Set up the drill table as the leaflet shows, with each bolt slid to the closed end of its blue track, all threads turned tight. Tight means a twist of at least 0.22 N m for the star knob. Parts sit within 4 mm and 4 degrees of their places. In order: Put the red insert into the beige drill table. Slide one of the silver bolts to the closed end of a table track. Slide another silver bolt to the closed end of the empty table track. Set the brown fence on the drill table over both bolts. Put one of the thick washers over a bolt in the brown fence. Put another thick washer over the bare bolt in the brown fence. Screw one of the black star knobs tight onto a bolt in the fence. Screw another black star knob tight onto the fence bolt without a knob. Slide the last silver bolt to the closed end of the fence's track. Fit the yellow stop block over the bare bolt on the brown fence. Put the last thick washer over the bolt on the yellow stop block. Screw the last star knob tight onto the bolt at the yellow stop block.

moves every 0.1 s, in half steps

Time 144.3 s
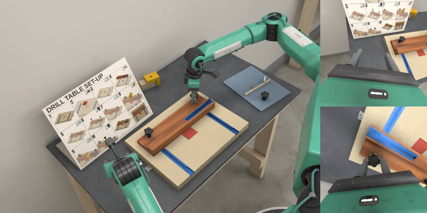C546 R518777529499600500484500401036e606712562 L442751428471567568592501538070e506756323

R502504498
hold
R502498498
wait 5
R500498500500546500500
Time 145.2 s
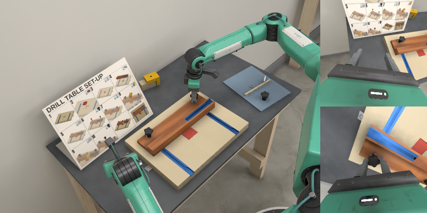C546 R518777529499600500484500401036e606712562 L442751428471567568592501538070e506756323

R500498500500592500500
R500498500500612500500
R500498500500612502500
R500498500500612502500e498500500
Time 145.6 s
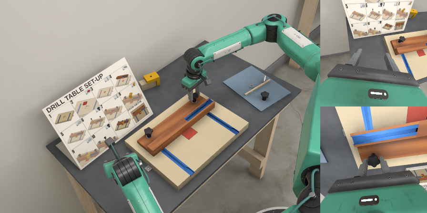C546 R518777529500600500421500438036e605713562 L442751428471567568592501538070e506756323

R500498500502612502500
R500498500502612502500
R500498498500614502500
R500498498500614502500
